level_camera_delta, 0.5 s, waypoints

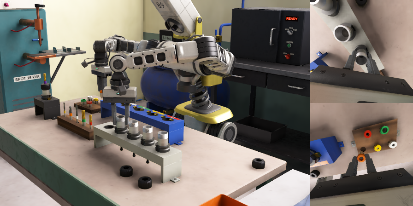R -257 456 1804, 0 100 0, -67 0 74, 24. L -120 435 1267, 0 100 -1, -100 0 5, 31. Base. Camera 561, 0 28 96, 100 0 0

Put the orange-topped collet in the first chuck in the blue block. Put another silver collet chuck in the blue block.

R551415405500500500476 L500503500500500500469
